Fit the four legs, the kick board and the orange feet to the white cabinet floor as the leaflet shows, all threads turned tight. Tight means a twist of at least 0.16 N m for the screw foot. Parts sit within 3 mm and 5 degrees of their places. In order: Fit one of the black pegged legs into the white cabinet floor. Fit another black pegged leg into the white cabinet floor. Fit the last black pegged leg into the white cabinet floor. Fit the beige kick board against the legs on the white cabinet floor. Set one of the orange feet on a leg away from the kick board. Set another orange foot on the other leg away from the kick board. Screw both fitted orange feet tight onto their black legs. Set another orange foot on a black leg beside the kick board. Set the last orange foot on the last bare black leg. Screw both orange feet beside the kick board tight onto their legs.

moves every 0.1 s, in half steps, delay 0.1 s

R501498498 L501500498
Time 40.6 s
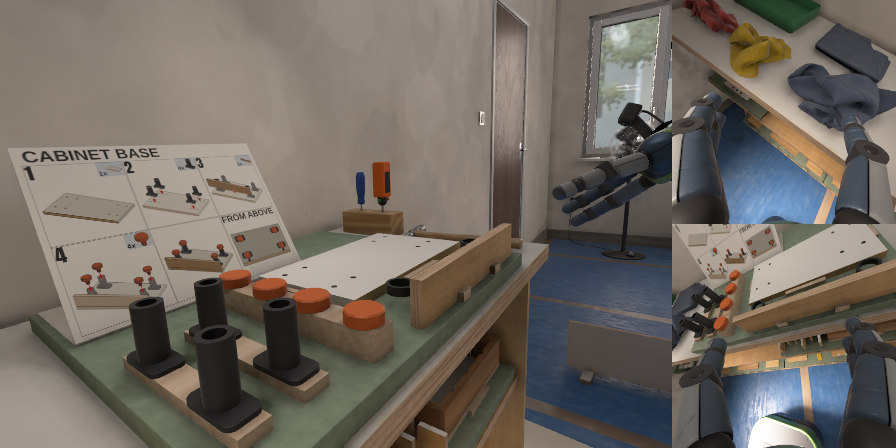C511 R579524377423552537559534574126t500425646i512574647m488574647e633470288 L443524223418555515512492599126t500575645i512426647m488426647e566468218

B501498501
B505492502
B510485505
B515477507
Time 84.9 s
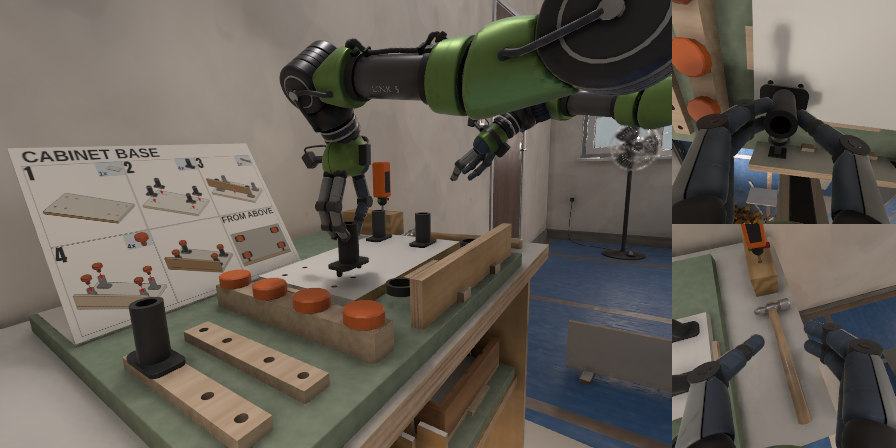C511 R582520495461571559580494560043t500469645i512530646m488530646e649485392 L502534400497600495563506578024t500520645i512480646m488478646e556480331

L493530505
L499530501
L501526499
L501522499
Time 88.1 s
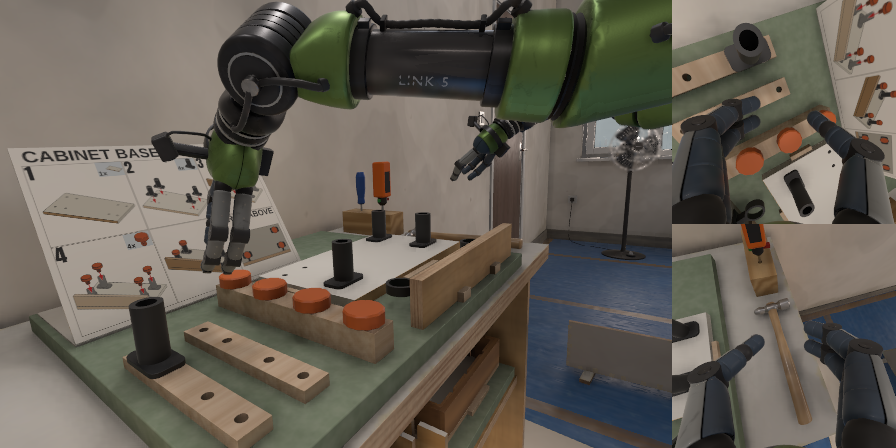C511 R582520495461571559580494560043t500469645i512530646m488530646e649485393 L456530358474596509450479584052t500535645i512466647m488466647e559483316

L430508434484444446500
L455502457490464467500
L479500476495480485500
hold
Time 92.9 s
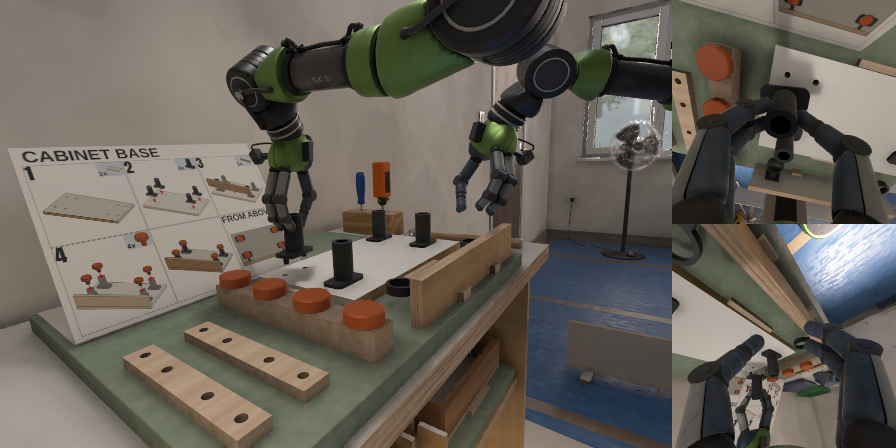C511 R557528408466589471545488412044t500469645i512530646m488530646e668483391 L481531414496600495558507581024t500520644i512479646m488479646e538469345

R494528473502432510500 L514504518
R498536485506446514500 Lt500480492i500518493m500520493
R500534494508460515500 Lt500483493i500516494m500518494
R501528499508474512500
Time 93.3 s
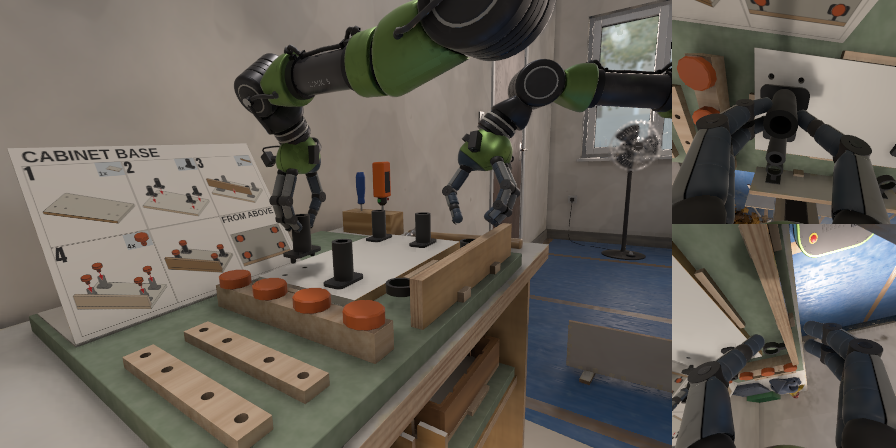C511 R556533404473588462573493432044t500469645i512530646m488530646e668483390 L482532417496600495562506578025t500521644i512479646m488479646e537468347

R500516500503484508500
hold
R501502499
hold
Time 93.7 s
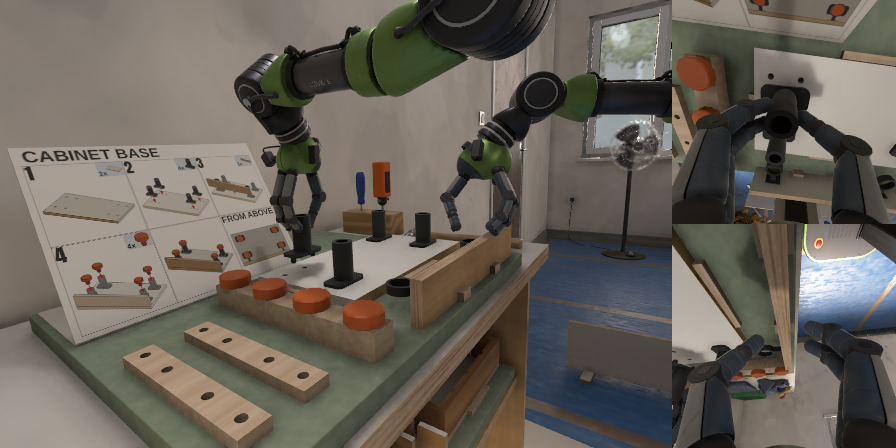C511 R556535404472588462578497437044t500469645i512530646m488530646e668483389 L482532417496600495562506578025t500521644i512480646m488479646e537468347

hold
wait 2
R500514494t500504500i500495500m500495500 L496502502499502499500
R495528490 L489506506
R494544489501500499500t500504500 L481512512499504499500
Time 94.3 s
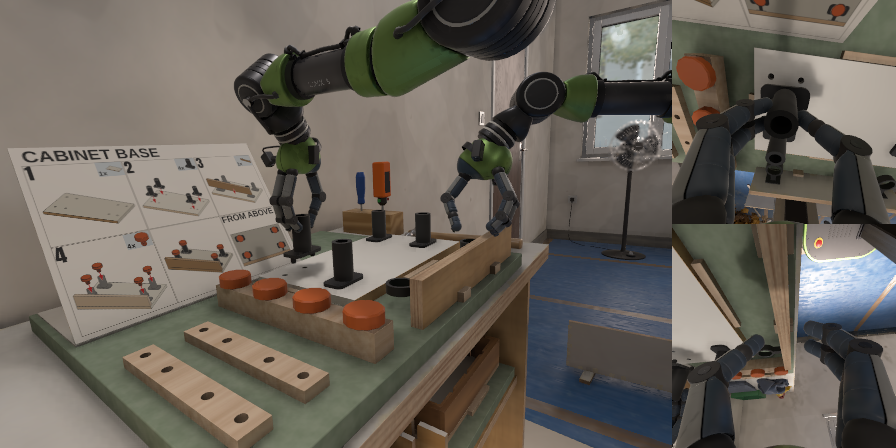C511 R556536404472588461578497437040t500471645i512528646m488528646e668483389 L482532417496600495563506578025t500521644i512480646m488479646e536467348

R494552489t500504500i500495500m500495500 L477518514499504499500
R497548492t500504500i500495500m500495500 L479524514
R500538494t500504500 L486528509t500481492i500517494
Rt500504500i500495500m500495500 L493528505t500478491i500519493m500521492
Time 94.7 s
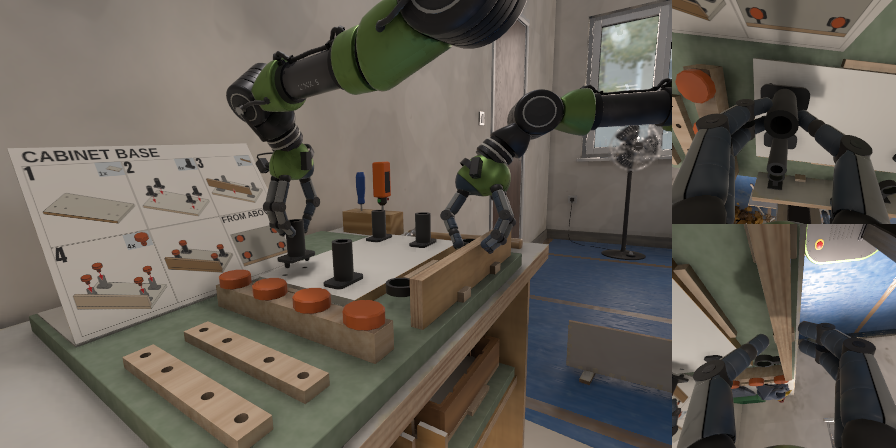C511 R555544402473588462578496437029t500476645i512522646m488522646e667483390 L478535419497600494564506577025t500521644i512480646m488479646e531462352

R501510499t500504500i500495500m500495500 L499528499t500479492m500520493
Rt500504500 L501524499t500482494i500516495m500517494
Rt500504500i500495500m500495500 L503520497
Rt500504500i500495500m500495500 L501512499t500482493
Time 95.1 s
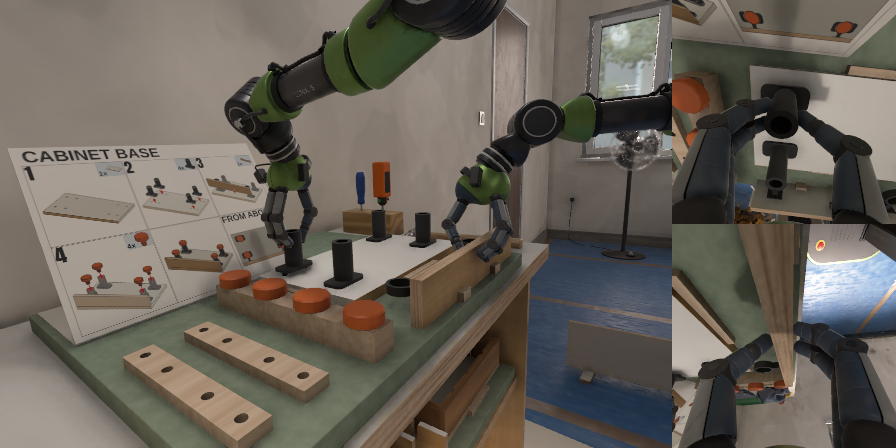C511 R555546402473588462578497437019t500481645i512517646m488517646e666483390 L478540419497600494564506577025t500521644i512480646m488479646e530461353

Rt500504500 L501506499
Rt500504499i500497499m500497499 Lt500480492i500517494m500518493
Rt500514493i500489495m500489495 Lt500478491i500519493m500521493
Rt500524487i500481491m500481491 Lt500475489i500521492m500523491
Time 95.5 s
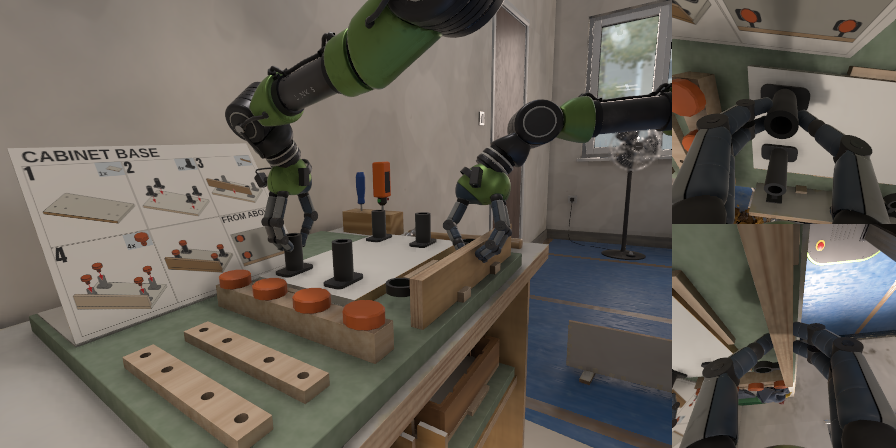C511 R555546402473588462578497437015t500483645i512515647m488515647e666483390 L478541420497600494564506576025t500521644i512480646m488479646e530460353

Rt500526485i500479490m500479490 Lt500474488i500522491m500524491
R501492499i500479490m500479490 Lt500486495i500511496m500512496
R501484499t500525487 L503500497t500501500i500500501m500501500
R499470501m500478490 L503498497t500502500i500498500m500499500
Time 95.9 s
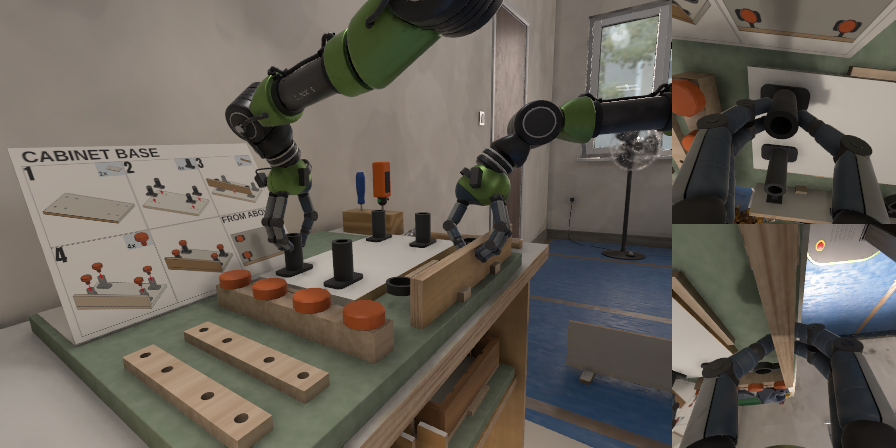C511 R555546402473588462578496437011t500485644i512514646m488514646e666483390 L478541420497600494564506576025t500521644i512480646m488479646e530460353

R496452504 L503496497t500503500i500497500m500497500
R486434512 L503492497t500503500i500497500m500496500
R476422521 L501486499t500508501i500491500m500491500
R465422530 L501474499t500517501i500484500m500484500
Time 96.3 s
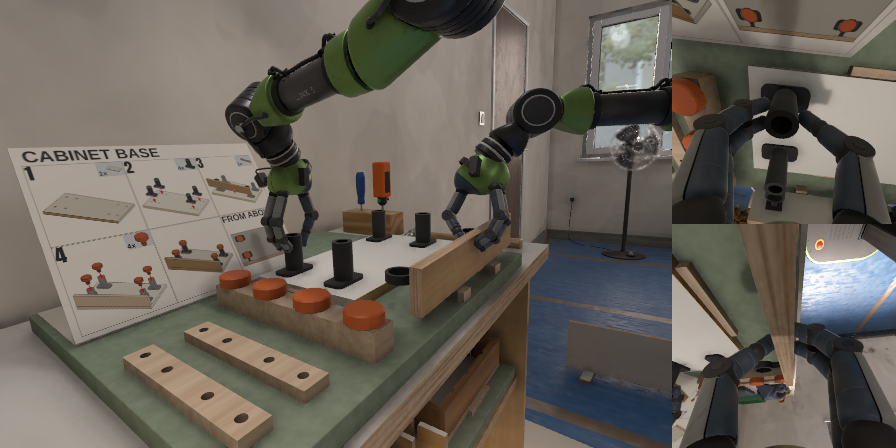C511 R554539403473588462578497437011t500485644i512514646m488514646e665484390 L478541419497600494564506577033t500525644i512476646m488475647e530461353

R454430539 L503456497t500514501
R443446548501498499500 L495446490500492500500
R433466556 L485444475501478499500i500496500
R432482557 L465454452503458500500i500498500
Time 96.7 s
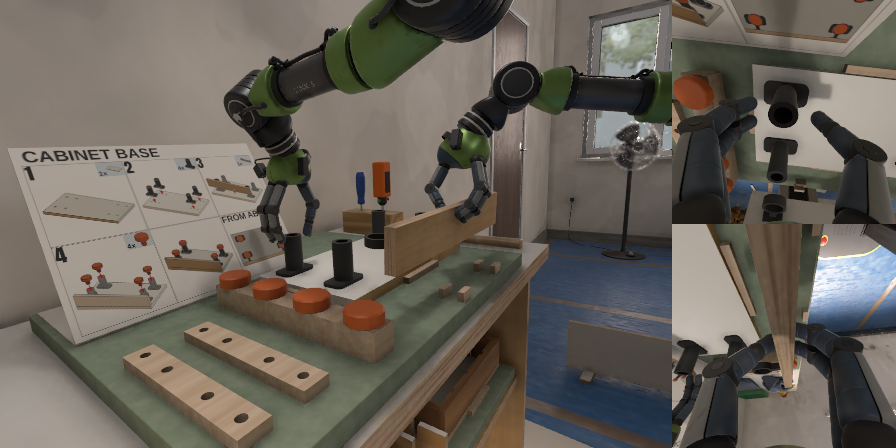C511 R546528410473589462578496437011t500485644i512514646m488514646e654485393 L477534419497600494563506578062t500540645i512462646m488461647e532463351

R438492554501498499500 L448470429503436500500t500501500
R450496544 L435484411503420500500
R466496529 L427494402503410500500
R482496516 L430504404503410503500
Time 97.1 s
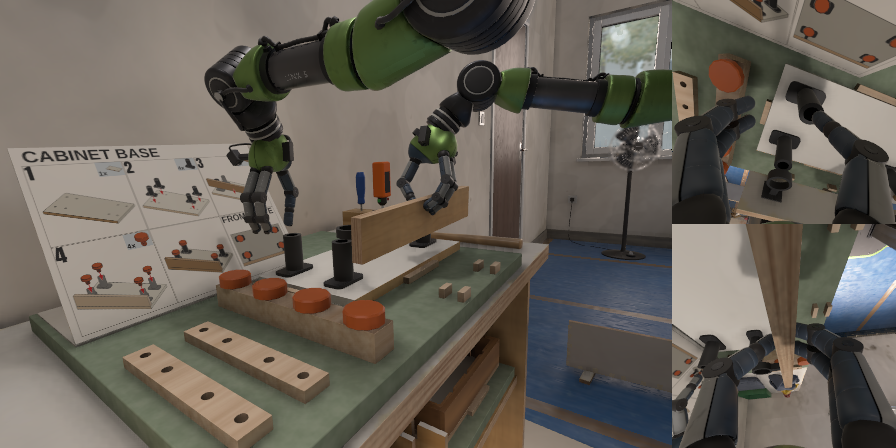C511 R536527418475589462578496438011t500485644i512514646m488514646e643485397 L468530408500600495532505595063t500541645i512460646m488460647e533469341

R493496507 L436514413503418503500
L451530432501436501500
Rt500524488i500478490 L468544455500460503500
L485548475499478501500
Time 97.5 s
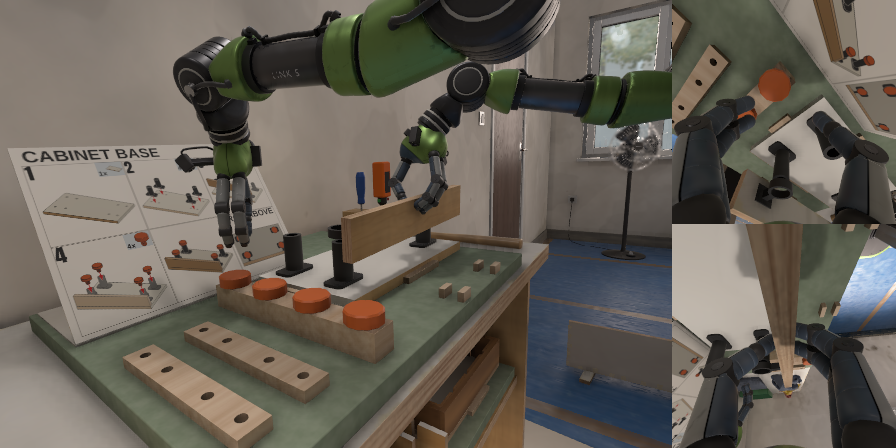C511 R534527420475589462578496438011t500485644i512514646m488514646e642485398 L458533395501600497489503599063t500541645i512460646m488460647e534471335

L495538490
L501524496
hold
hold
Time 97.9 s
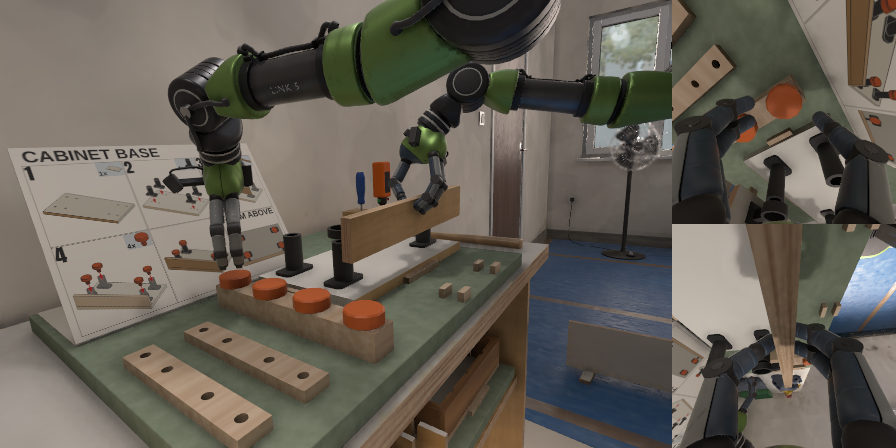C511 R534527420475589462578496438012t500485644i512514646m488514646e642485398 L457539393501600496483504598063t500541645i512460646m488460647e534471335

hold
hold
hold
R500500500
R500506500497500500500
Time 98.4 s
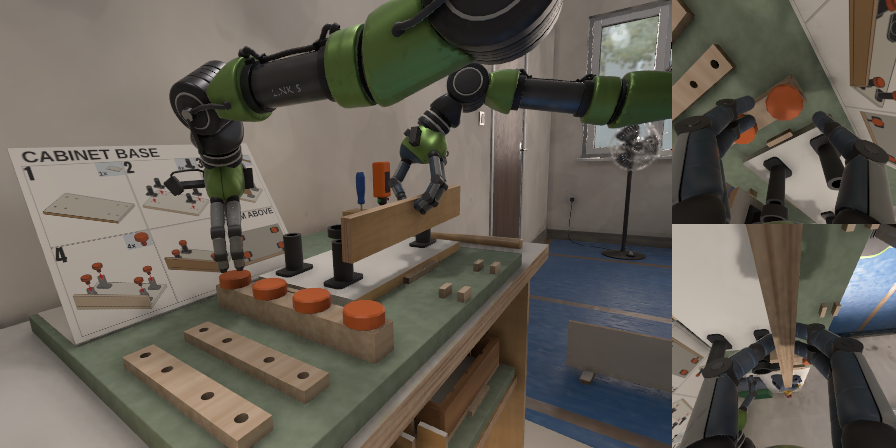C511 R534527420475589462578496438012t500485644i512514646m488514646e642485398 L457539393501600496483504598063t500541645i512460646m488460647e534471335

R503512500
R503518500
R503524500
R503530500
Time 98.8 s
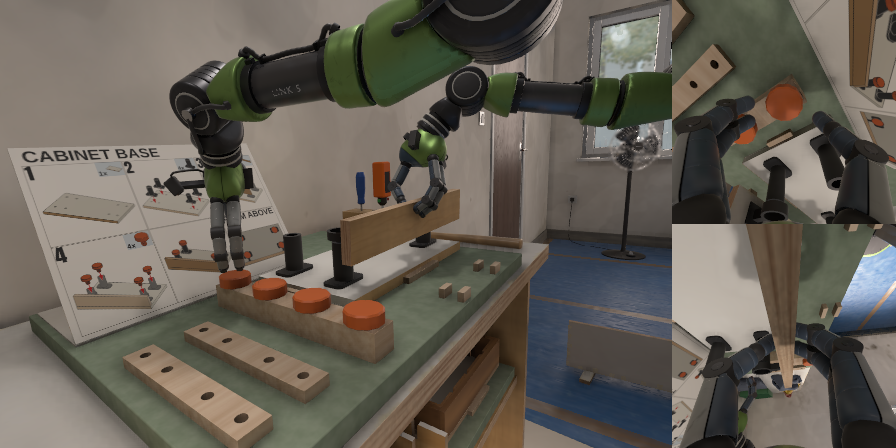C511 R534530420475589461578495438012t500485644i512514646m488514646e642485398 L457539393501600496483504598063t500541645i512460646m488460647e534471335

R503538500
R503542500
R503544500
R503540500
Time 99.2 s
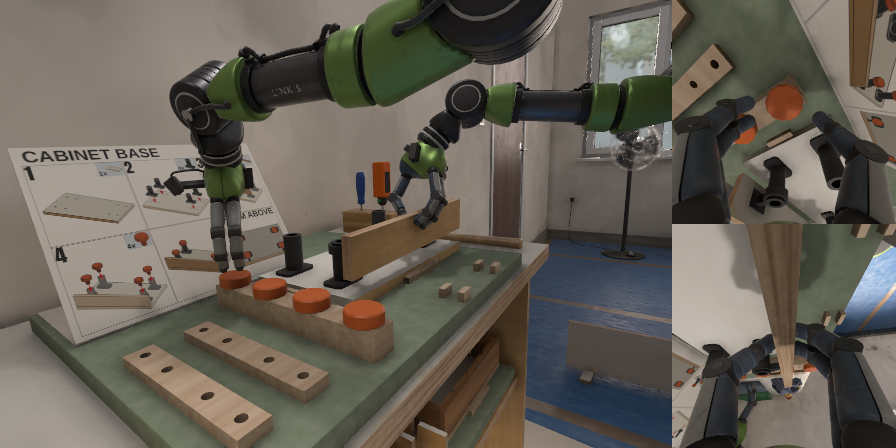C511 R534536420475589461578495438012t500485644i512514646m488514646e642485398 L457539393501600496483504598063t500541645i512460646m488460647e534471335

R501530499
R501520499
R503510500
hold
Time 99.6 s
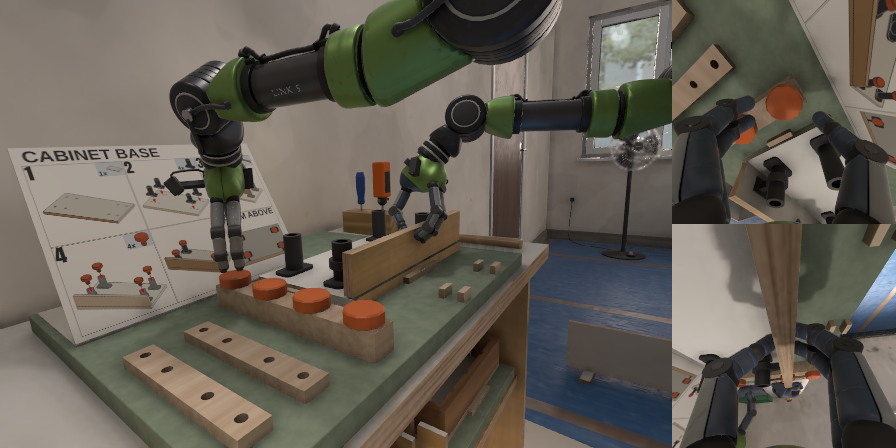C511 R534542420475589461578495438011t500485644i512514646m488514646e642485398 L457539393501600496483504598063t500541645i512460646m488460647e534471335

R503500500
Rt500523489i500478489m500477489
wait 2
Rt500512495i500488495m500488495 L500508500t500495500i500505500m500505500
R503498500t500501500i500500501m500500501 L500518500
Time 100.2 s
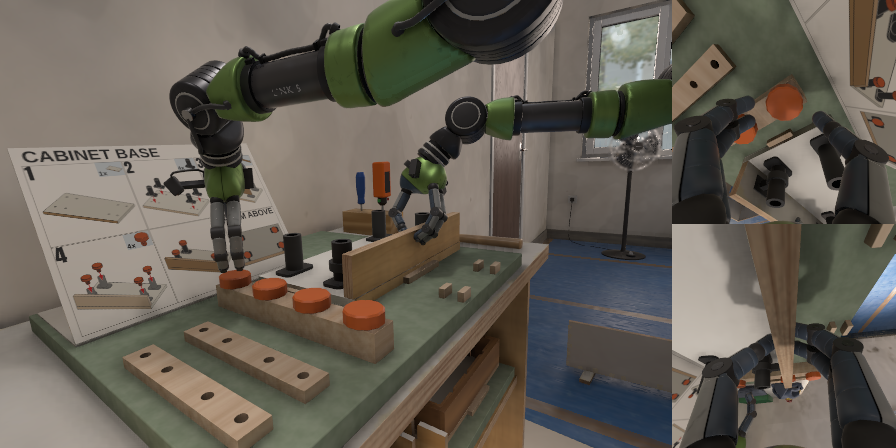C511 R534542420475589461578495438012t500485644i512514646m488514646e642485398 L457539393501600496483504598063t500541645i512461646m488460647e534471335

Rt500499500i500502500m500502500 L500530500t500495500i500505500m500505500
R503494500t500498500i500503500m500503500 L500536500t500495500i500505500m500505500
R501490499t500497499i500503499m500504499 L500532500501500501500t500495500i500505500m500505500
R501480499t500492500i500509500m500509500 L500524500t500495500i500505500m500505500
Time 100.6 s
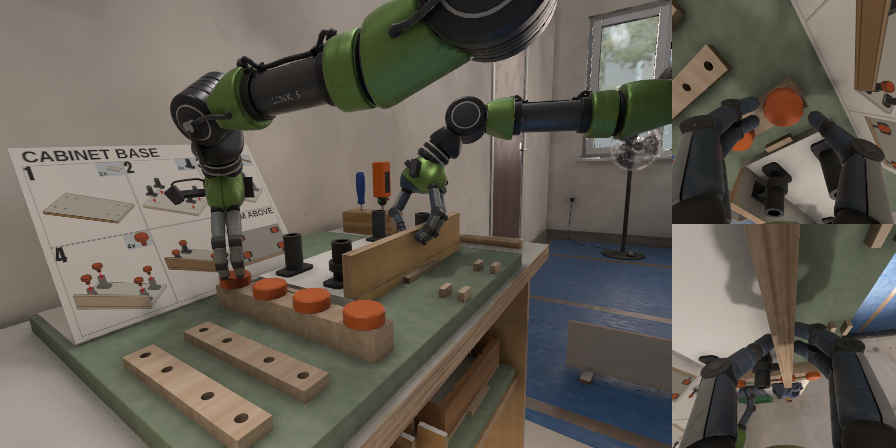C511 R534541420475589461578495438017t500482644i512516646m488516646e642485398 L456544393501600496483504598051t500534646i512467647m488467647e533470336

R501464499t500482501i500517500m500517500 L503514500t500495500i500505500m500505500
R504448501t500479501i500521500m500521500 Lt500495500i500505500m500505500
R513436512504504498500t500485501i500516500m500516500 Lt500499500i500501500m500501500
R526436531510512498500 Lt500493498i500505499m500505499
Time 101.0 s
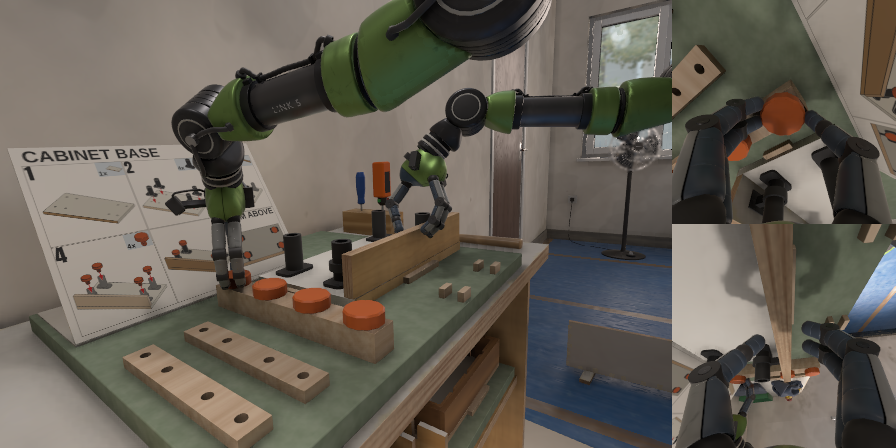C511 R534536420475589461578495438053t500463645i512534646m488534646e642485398 L456546393500600497483503598043t500530646i512470647m488470647e533470336

R548446560521524498500 Lt500487496i500510497m500510497
R570458587530534497500 Lt500483495i500513497m500513497
R585468609537542498500 L504494498t500485496
R592472619538548499500 L504484498t500484496i500513497m500513497
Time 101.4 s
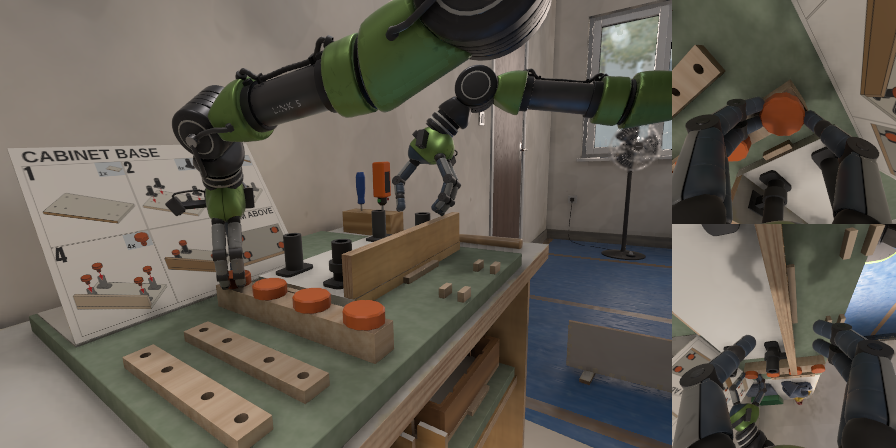C511 R541527430472593475569502428063t500459646i512540646m488540646e649485395 L456547393500600497483503598041t500529645i512471646m488471646e533470336

R595476624541550502500 L501460499
R597478625541552505500 L500436500
R598480624542550511500 L501410501
R598480624542550513500 L507398507
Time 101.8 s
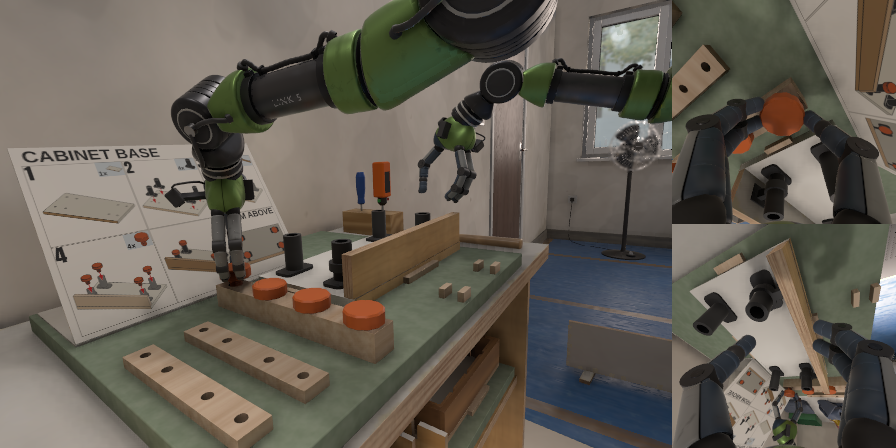C511 R556524451467594504547520414063t500459646i512540646m488540646e658485389 L456540393500600497483503598041t500529645i512471646m488471646e534471335

R597478625541550518500 L524404524
R597480625541550521500 L545424549
R595480624541548523500 L568452577
R592484619538544524500 L586474602
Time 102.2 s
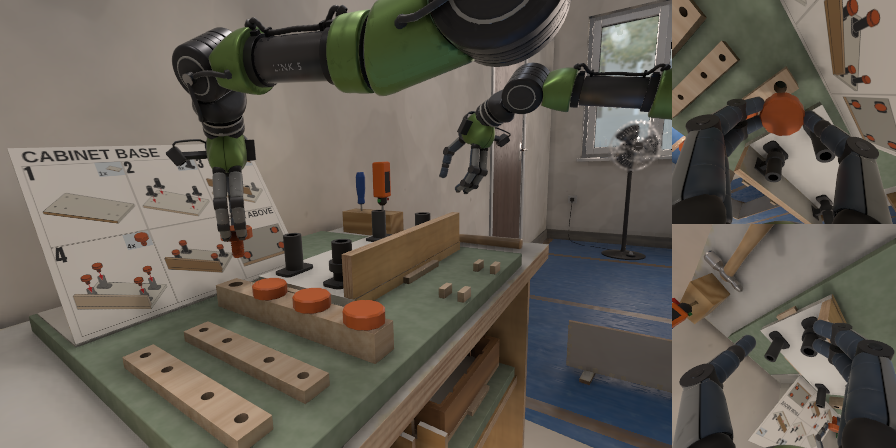C511 R571520472463587534519542412063t500459646i512540646m488540646e663483383 L460526398500600497483503598041t500529645i512471646m488471646e537472337

R580486605534536522500 L598490615
R567488584528528520500 L602496622
R545492557521520516500 L605498622
R529494534 L605496622
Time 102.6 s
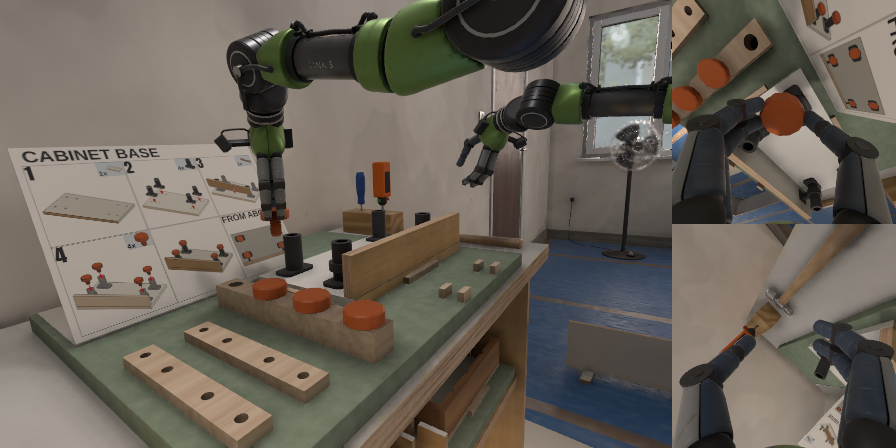C511 R584518489462574555496558419063t500459646i512540646m488540646e662483380 L475524416500600496483504598041t500529645i512471646m488471646e543472343

R515498516506506505500 L605496622
R507498507 L607496623
L607498623
L605498625
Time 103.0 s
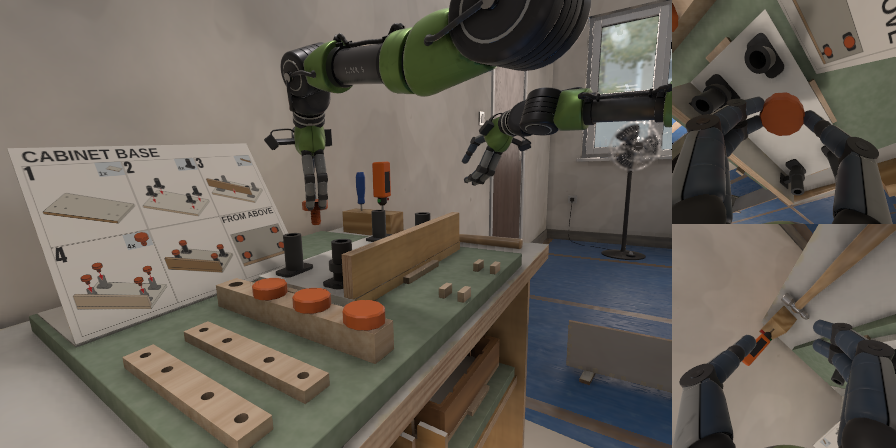C511 R586517493462571559491561421063t500459646i512540646m488540646e662483380 L492524436500600496483504598041t500529645i512471646m488471646e547470353

L605498622
L604496621
L602496619
L598496613
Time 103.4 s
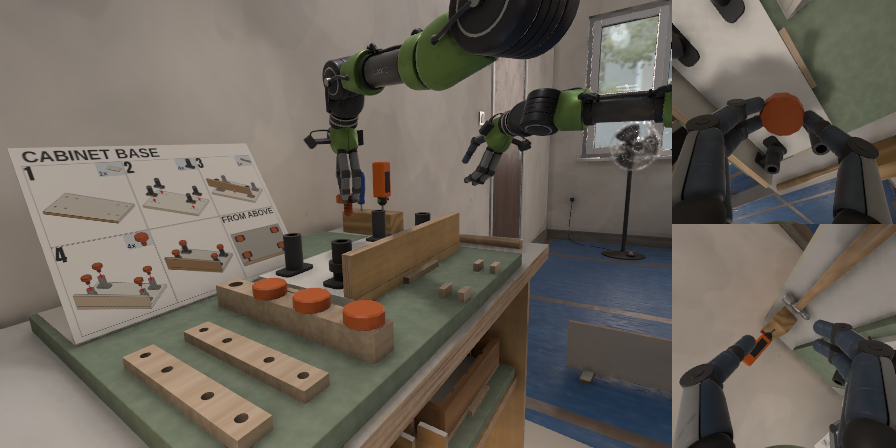C511 R586517493462571559491561421063t500459646i512540646m488540646e662483380 L509524457500600496483504598041t500529645i512471646m488471646e551463366

L584496598
L567496574
L546496550
L527496527
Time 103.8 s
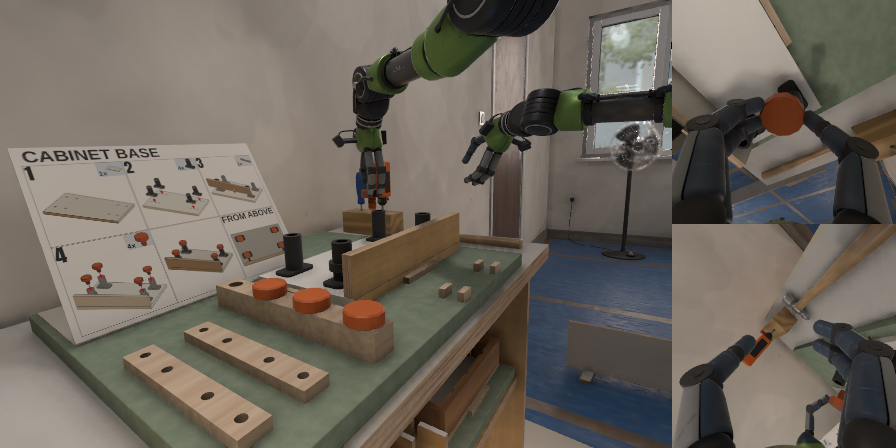C511 R586517493462571559491561421063t500459646i512540646m488540646e662483380 L522524472500600496483504598041t500529645i512471646m488471646e554454377

L513498512
hold
hold
hold
